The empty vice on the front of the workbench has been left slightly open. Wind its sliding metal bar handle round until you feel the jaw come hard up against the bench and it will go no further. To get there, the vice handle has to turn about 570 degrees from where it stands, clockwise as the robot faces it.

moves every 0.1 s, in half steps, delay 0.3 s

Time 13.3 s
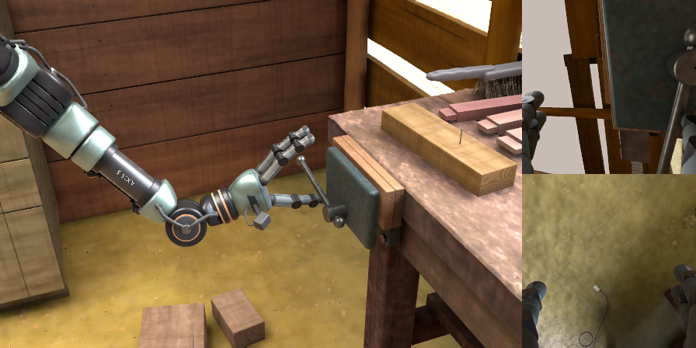C530 R449601237500600500557500582126t500425646i512574647m488574647e386563280 L518628474593473523522595523126t500581643i512426647m488426647e408586466

Lt500484507
L501480489t500480508
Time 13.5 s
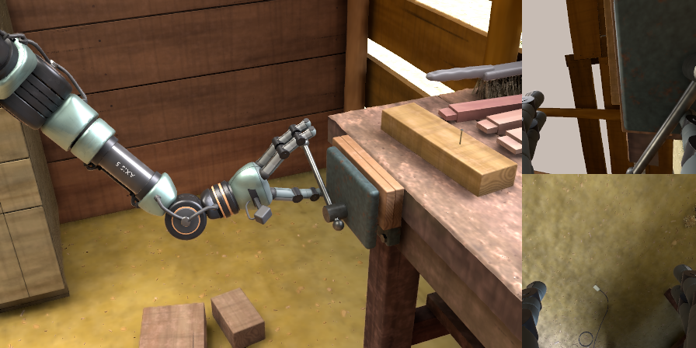C530 R449601237500600500557500582126t500425646i512574647m488574647e386563280 L518625473593473523521595524126t500581643i512426647m488426647e408584469

Lt500478509
Lt500475510
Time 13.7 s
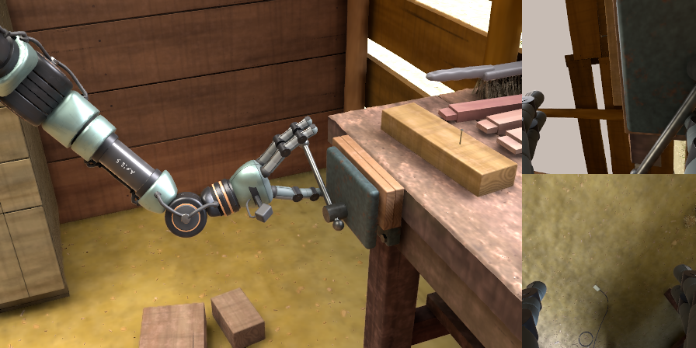C530 R449601237500600500557500582126t500425646i512574647m488574647e386563280 L519624473593474524521595524126t500585641i512426647m488426647e408584470

L500484492t500473510
L494500499t500471511
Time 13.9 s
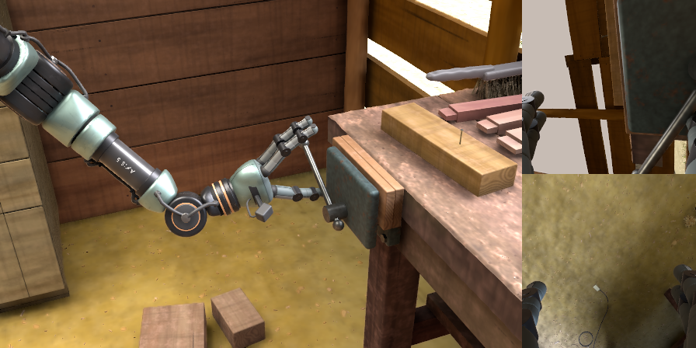C530 R449601237500600500557500582126t500425646i512574647m488574647e386563280 L519624473593473524521595525126t500585640i512426647m488426647e408583470

L489516505t500470511
L480522501t500473509
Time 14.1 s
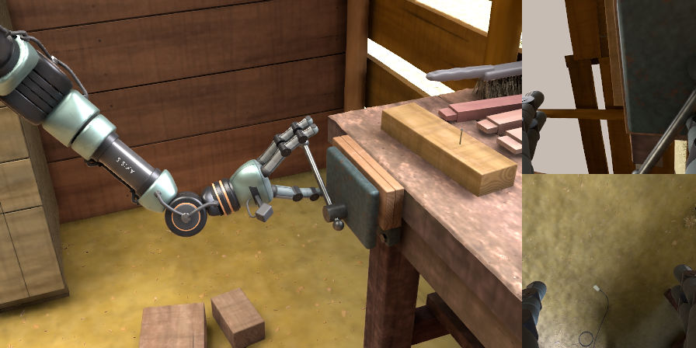C530 R449601237500600500557500582126t500425646i512574647m488574647e386563280 L519624473594474524520595525126t500585640i512426647m488426647e408583470

L470522495t500478506
R496498501 L453518485t500484504
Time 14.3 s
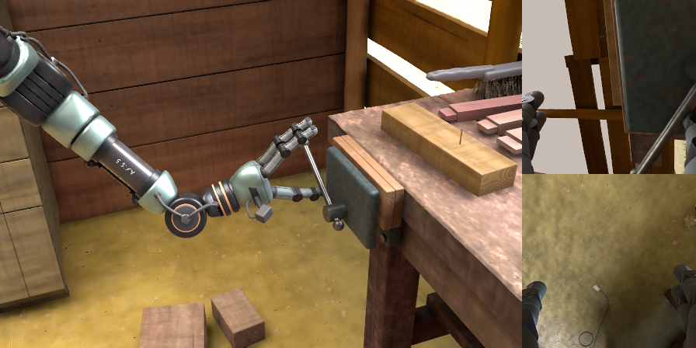C530 R449601237500600500557500582126t500425646i512574647m488574647e385563279 L518625473594473523521595525126t500580643i512426647m488426647e408584469

L439512478t500492501
L424510475t500510497
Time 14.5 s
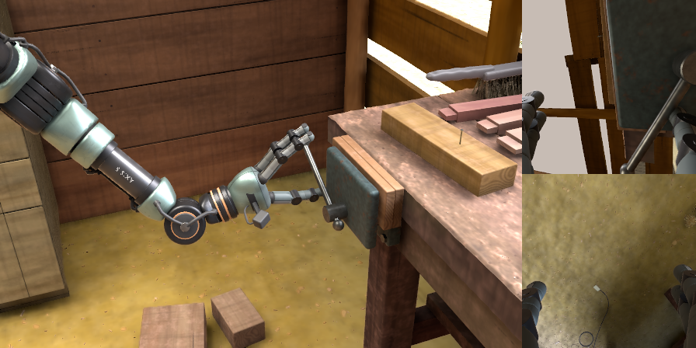C530 R449601236500600500557500582126t500425646i512574647m488574647e385563279 L517628473593472523522594524126t500569648i512426647m488426647e408586466

L417504473t500519495
L422500474t500517495
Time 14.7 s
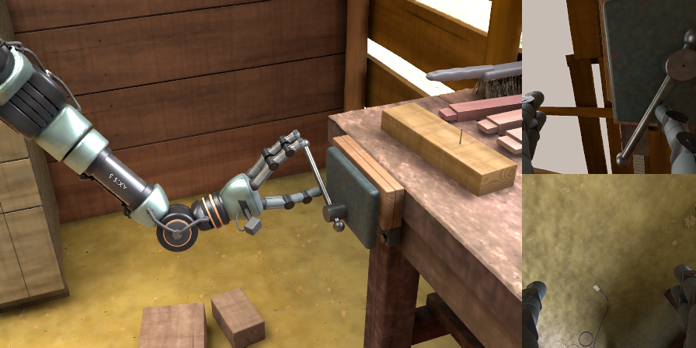C530 R449601236500600500557500582126t500425646i512574647m488574647e386563280 L513630472593472523523594524113t500556651i512426647m488426647e405587465

L435498479t500510496
L462498487
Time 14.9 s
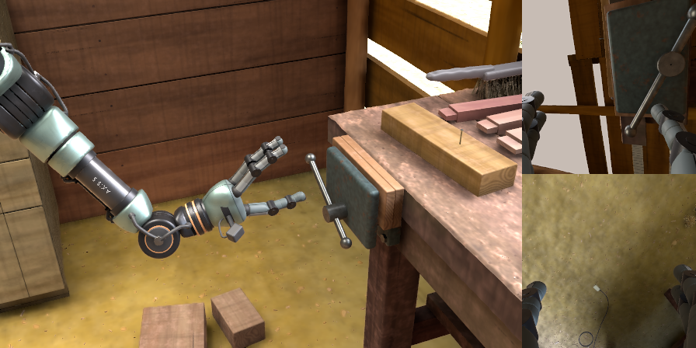C530 R449601236500600500557500582126t500425646i512574647m488574647e386563280 L505632469593472523523594524114t500557651i512426647m488426647e399587466

Lt500502499
hold
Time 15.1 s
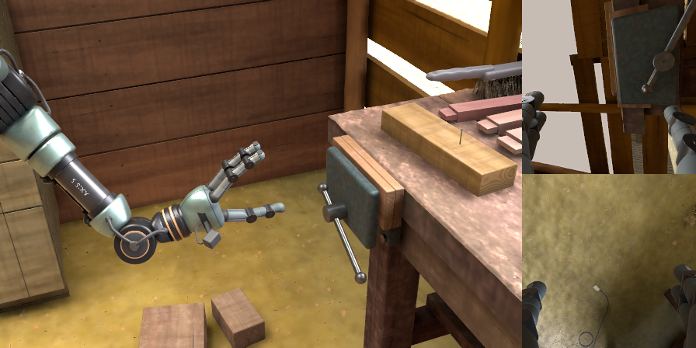C530 R449601236500600500557500582126t500425646i512574647m488574647e386563280 L496632467593472523522595524126t500570648i512426647m488426647e393586467

hold
hold
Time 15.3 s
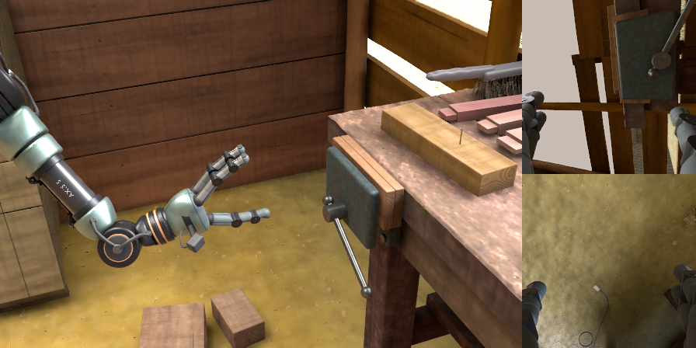C530 R449601236500600500557500582126t500425646i512574647m488574647e386563280 L491632465593472523522594524126t500574646i512426647m488426647e389586468

hold
R498498500
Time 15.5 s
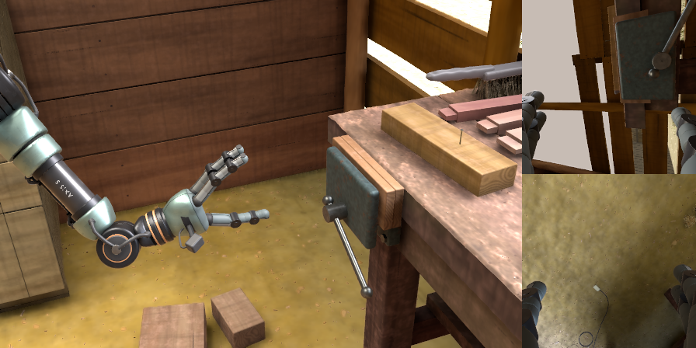C530 R449601236500600500557500582126t500425646i512574647m488574647e386563280 L491632465593472523523594524126t500575645i512426647m488426647e389586468

hold
L498498500
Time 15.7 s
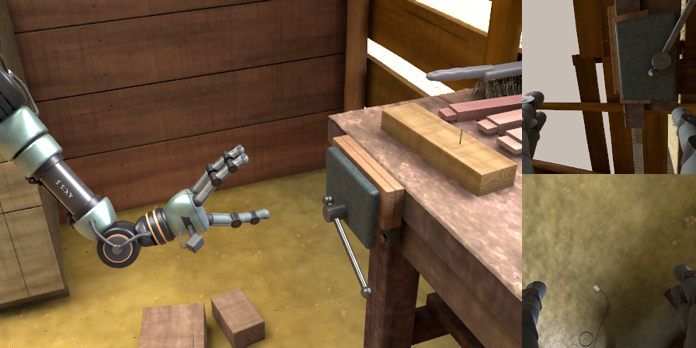C530 R449601236500600500557500582126t500425646i512574647m488574647e386563280 L491632465593472523523594524126t500575645i512426647m488426647e390586468

hold
hold
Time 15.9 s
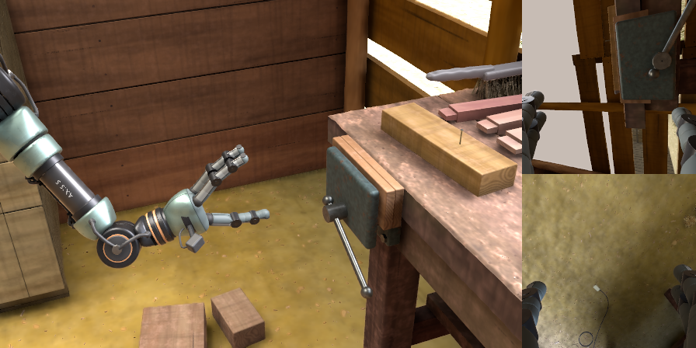C530 R449601236500600500557500582126t500425646i512574647m488574647e386563280 L491632465593472523523594524126t500575645i512426647m488426647e390586468

hold
hold
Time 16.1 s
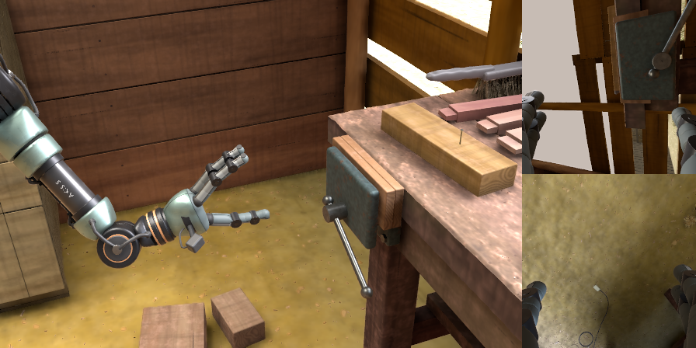C530 R449601236500600500557500582126t500425646i512574647m488574647e386563280 L491632465593472523523594524126t500575645i512426647m488426647e390586468

hold
hold
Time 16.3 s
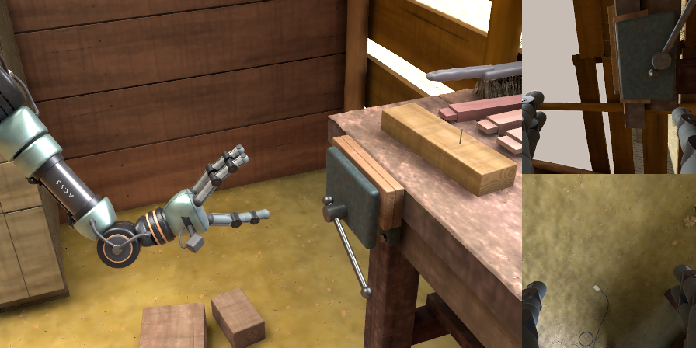C530 R449601236500600500557500582126t500425646i512574647m488574647e386563280 L491632465593472523523594524126t500575645i512426647m488426647e390586468

done
